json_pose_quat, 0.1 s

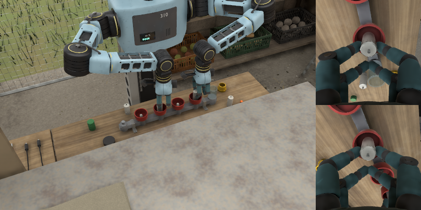R 352 -59 895, 0 0 -100, -92 39 0, 17, tips 18 -17 130, 19 16 131, -19 5 127, -19 -5 127. L 350 113 889, 0 0 -100, -98 20 0, 17, tips 18 17 130, 19 -16 131, -19 -4 126, -19 6 127. Base. Camera 1195 -385 1783, -67 24 -70, 36 93 -3
{"right": {"position": [0.352, -0.059, 0.895], "rotation": [0.000, 0.554, -0.833, 0.000], "gripper": 0.017, "thumb": [0.018, -0.017, 0.130], "index": [0.019, 0.016, 0.131], "middle": [-0.019, 0.005, 0.127], "ring": [-0.019, -0.005, 0.127]}, "left": {"position": [0.350, 0.113, 0.889], "rotation": [0.000, 0.632, -0.775, -0.002], "gripper": 0.017, "thumb": [0.018, 0.017, 0.130], "index": [0.019, -0.016, 0.131], "middle": [-0.019, -0.004, 0.126], "ring": [-0.019, 0.006, 0.127]}, "base": [0.000, 0.000, 0.000]}

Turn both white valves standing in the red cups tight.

{"right": {"position": [0.362, -0.066, 0.896], "rotation": [0.001, 0.284, -0.959, 0.000], "gripper": 0.002, "thumb": [0.018, 0.007, 0.119], "index": [0.018, -0.020, 0.109], "middle": [-0.019, -0.018, 0.111], "ring": [-0.019, 0.017, 0.112]}, "left": {"position": [0.360, 0.106, 0.890], "rotation": [0.000, 0.376, -0.927, 0.001], "gripper": 0.002, "thumb": [0.018, -0.006, 0.119], "index": [0.019, 0.019, 0.109], "middle": [-0.019, 0.019, 0.111], "ring": [-0.019, -0.017, 0.111]}}
